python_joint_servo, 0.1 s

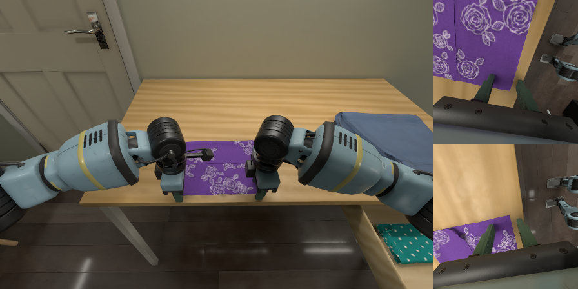R joints 92 28 -73 99 65 -95 154, 509 -118 795, 5 0 -100, -100 -3 -5, 45. L joints 96 28 -79 99 -113 93 160, 503 106 794, 5 1 -100, -100 -3 -5, 45. Torso joints 380. Base. Head 0 46. Camera 205 0 1283, 70 0 -72, 0 -100 0
right.servo_j([1.608, 0.497, -1.278, 1.725, 1.127, -1.661, 2.684])
right.gripper.move(0.045)
left.servo_j([1.672, 0.480, -1.372, 1.724, -1.970, 1.618, 2.798])
left.gripper.move(0.045)
torso.move(0.380)
base.move(0.000, 0.000, 0.000)
head.move(0.001, 0.798)

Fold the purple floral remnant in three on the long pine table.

right.servo_j([1.602, 0.495, -1.282, 1.715, 1.120, -1.650, 2.679])
left.servo_j([1.664, 0.479, -1.377, 1.715, -1.978, 1.607, 2.793])
